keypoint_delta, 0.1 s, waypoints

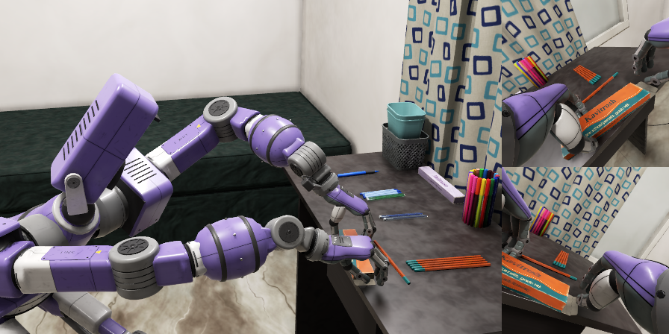R 245 698 999, 49 87 5, 87 -49 -4, 10, tips 17 34 124, 21 60 125, 4 60 125, -12 60 122. L 231 714 1158, 2 98 -18, -99 4 11, 41, tips 15 -17 124, 21 -73 125, 4 -71 125, -12 -69 121. Camera 729, 0 41 91, 100 1 0

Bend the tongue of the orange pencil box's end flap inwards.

R501501491495503499503499499t499500500i500500500m500500500r500499500 L501502500514499499484501502t499484497i500508498m500505498r499502500
